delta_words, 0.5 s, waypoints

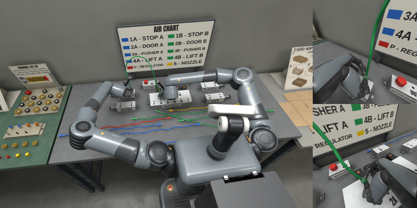R 1 802 749, -59 76 28, 61 20 76, 0, tips 12 36 106, 25 56 110, 6 46 63, -14 43 56. L -199 791 794, 49 75 45, 76 -11 -64, 2, tips 17 -33 108, 25 -56 109, 6 -46 63, -14 -43 57. Base. Camera 854, -2 77 64, 100 3 0

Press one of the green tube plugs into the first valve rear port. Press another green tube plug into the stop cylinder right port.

R down 1 away 1 tipaway 0t505510495i499490494m500500499r500500500 L right 0 tipaway 0 close 2t503482491i499516489m500500500r500500500 B500500500
